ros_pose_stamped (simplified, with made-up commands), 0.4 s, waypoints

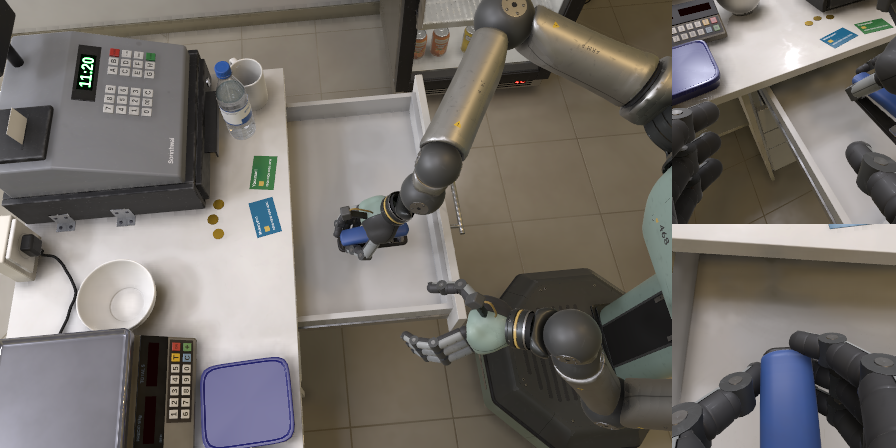R 655 -173 822, 55 -3 -83, 9 -99 10, 22, tips 0 -19 144, 23 13 145, 0 20 146, -23 19 146. L 542 31 947, 79 -34 -51, -46 -88 -12, 90, tips 0 54 145, 23 -53 147, 0 -53 147, -23 -53 147. Camera 682 257 1855, 0 -41 -91, -100 8 -3
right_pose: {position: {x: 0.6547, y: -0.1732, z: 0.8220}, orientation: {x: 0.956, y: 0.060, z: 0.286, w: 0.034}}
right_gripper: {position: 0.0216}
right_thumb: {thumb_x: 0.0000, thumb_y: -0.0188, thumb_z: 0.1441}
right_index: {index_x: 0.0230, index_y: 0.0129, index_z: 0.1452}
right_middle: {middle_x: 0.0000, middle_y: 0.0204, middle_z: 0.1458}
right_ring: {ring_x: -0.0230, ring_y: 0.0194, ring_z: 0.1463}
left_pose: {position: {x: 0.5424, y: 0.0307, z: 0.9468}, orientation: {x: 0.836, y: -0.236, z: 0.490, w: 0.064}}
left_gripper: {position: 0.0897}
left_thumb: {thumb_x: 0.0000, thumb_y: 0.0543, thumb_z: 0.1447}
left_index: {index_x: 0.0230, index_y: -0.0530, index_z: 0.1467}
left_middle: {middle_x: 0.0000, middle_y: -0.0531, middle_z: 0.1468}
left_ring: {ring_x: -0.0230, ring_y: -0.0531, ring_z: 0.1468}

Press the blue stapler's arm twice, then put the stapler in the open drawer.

right_pose: {position: {x: 0.6497, y: -0.1729, z: 0.7370}, orientation: {x: 0.957, y: 0.062, z: 0.283, w: 0.019}}
right_gripper: {position: 0.0080}
right_thumb: {thumb_x: 0.0000, thumb_y: 0.0092, thumb_z: 0.1308}
right_index: {index_x: 0.0230, index_y: 0.0059, index_z: 0.1432}
right_middle: {middle_x: 0.0000, middle_y: -0.0035, middle_z: 0.1349}
right_ring: {ring_x: -0.0230, ring_y: 0.0034, ring_z: 0.1403}
left_pose: {position: {x: 0.5444, y: 0.0304, z: 0.9468}, orientation: {x: 0.835, y: -0.239, z: 0.491, w: 0.072}}
left_gripper: {position: 0.0895}
left_thumb: {thumb_x: 0.0000, thumb_y: 0.0543, thumb_z: 0.1446}
left_index: {index_x: 0.0230, index_y: -0.0534, index_z: 0.1468}
left_middle: {middle_x: 0.0000, middle_y: -0.0534, middle_z: 0.1468}
left_ring: {ring_x: -0.0230, ring_y: -0.0534, ring_z: 0.1468}
